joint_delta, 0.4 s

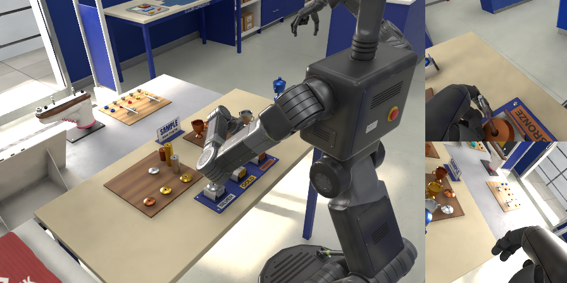R joints 74 57 -38 74 90 -92 -32, 520 -398 376, 1 0 -100, 71 71 0, 69, tips 15 5 124, 23 89 126, 7 88 126, -10 40 66, -21 39 60. L joints 37 28 -53 87 88 -82 -42, 334 62 41, -42 0 -91, 0 100 0, 33, tips 15 -14 110, 16 -81 111, 6 -43 68, -10 -42 59, -22 -41 53. Torso joints 389. Base. Camera -517 865 926, 67 -47 -58, -60 -80 -6

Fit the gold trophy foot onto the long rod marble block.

R499500500500500500500501t500500500i500500500m500500500r500500500l500500500 L531519506555526478556501t500501500i500500500m500499505r500501506l501502505 B500500500
